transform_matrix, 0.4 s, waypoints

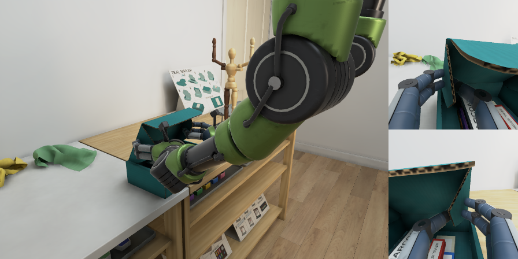R 564 -97 134, 99 15 -3, 15 -99 0, 5, tips 0 2 141, 12 28 146, -12 21 146. L 563 81 140, 98 -16 -10, -16 -99 0, 1, tips 0 -5 141, 12 -23 146, -12 -22 146. Base. Camera -11 559 436, 60 -73 -32, -78 -63 -1
right matrix: 0.031 0.147 0.989 0.564 0.008 -0.989 0.147 -0.097 0.999 0.003 -0.032 0.134; gripper: 0.005; thumb: 0.000 0.002 0.141; index: 0.012 0.028 0.146; middle: -0.012 0.021 0.146
left matrix: 0.098 -0.158 0.983 0.563 -0.017 -0.987 -0.157 0.081 0.995 -0.001 -0.099 0.140; gripper: 0.001; thumb: 0.000 -0.005 0.141; index: 0.012 -0.023 0.146; middle: -0.012 -0.022 0.146
base: 0.000 0.000 0.000

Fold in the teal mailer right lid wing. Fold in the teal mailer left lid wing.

right matrix: 0.011 0.165 0.986 0.563 0.000 -0.986 0.166 -0.095 1.000 -0.001 -0.011 0.128; gripper: 0.000; thumb: 0.000 0.007 0.138; index: 0.012 0.014 0.143; middle: -0.012 0.011 0.143
left matrix: 0.083 -0.175 0.981 0.559 -0.015 -0.984 -0.175 0.080 0.996 -0.001 -0.084 0.134; gripper: 0.000; thumb: 0.000 -0.010 0.137; index: 0.012 -0.009 0.143; middle: -0.012 -0.013 0.143
